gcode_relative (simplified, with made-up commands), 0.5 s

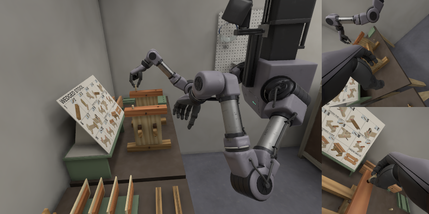R 728 -201 1103, 10 6 -99, 98 14 11, 2, tips 15 39 124, 22 59 125, 5 54 125, -12 43 56, -28 41 51. L 411 234 1074, 25 3 -97, -24 97 -3, 57, tips 15 -11 124, 24 -82 126, 5 -82 126, -14 -83 121, -36 -83 109. Base. Camera 435 856 1416, 12 -91 -40, -99 -11 -5

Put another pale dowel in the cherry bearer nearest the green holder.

T1 G91 G1 X0.6 Y0.6 Z-11.6 A-0.2 B0.1 C1.0 S0.0
T2 G91 G1 X0.0 Y0.0 Z0.0 A0.0 B0.0 C0.0 S56.9
